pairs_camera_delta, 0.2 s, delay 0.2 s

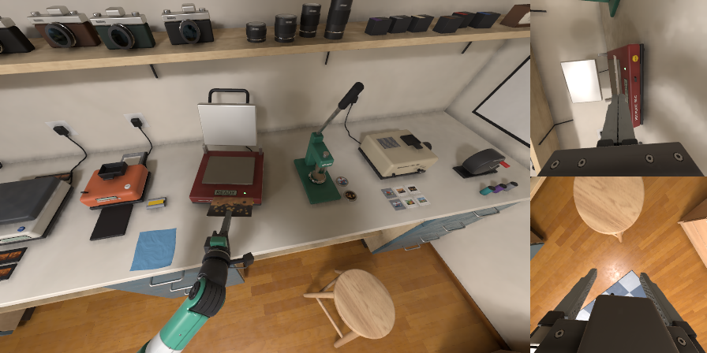R 426 611 539, 0 61 79, 81 46 -36, 80. L -121 130 590, 2 -54 84, -1 84 54, 0. Base. Head 36 52. Camera 1541, 0 -61 -79

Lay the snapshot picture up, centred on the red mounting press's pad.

R: position x=-1 y=-1 z=+1 | L: position x=-1 y=-1 z=+0 | base forward=+77 left=+84 turn_left=+0.0 | head pan=-0.2 tilt=+0.0
